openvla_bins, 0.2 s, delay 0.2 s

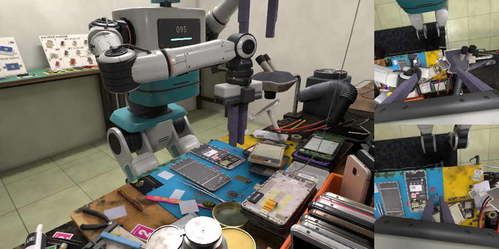R 141 46 727, 3 94 34, 86 -19 47, 16. L 197 -253 714, 3 93 36, 71 -27 65, 128. Camera 341, -3 -93 -36

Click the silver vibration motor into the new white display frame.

128 128 128 128 128 128 32 128 122 132 128 128 128 255
